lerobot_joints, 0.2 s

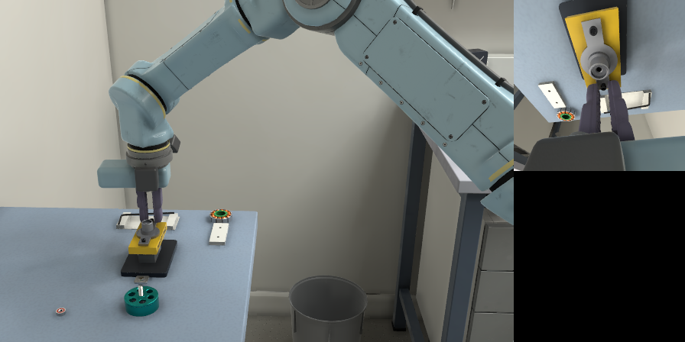R joints 44 52 19 77 -35 63 -132, 573 -343 66, 0 0 -100, 100 6 0, 10. Torso joints 534. Base. Camera 360 487 502, 6 -92 -40, -100 -6 -1
{"j1.pos": 44.3, "j2.pos": 51.6, "j3.pos": 18.9, "j4.pos": 77.4, "j5.pos": -35.4, "j6.pos": 62.9, "j7.pos": -131.7, "grip.pos": 14, "t1.pos": 534.1, "forward.pos": 0.0, "left.pos": 0.0, "turn_left.pos": 0.0}

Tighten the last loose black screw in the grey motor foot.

{"j1.pos": 45.3, "j2.pos": 52.1, "j3.pos": 20.7, "j4.pos": 77.4, "j5.pos": -37.1, "j6.pos": 63.0, "j7.pos": -139.1, "grip.pos": 14, "t1.pos": 534.2, "forward.pos": -0.1, "left.pos": 0.0, "turn_left.pos": 0.0}
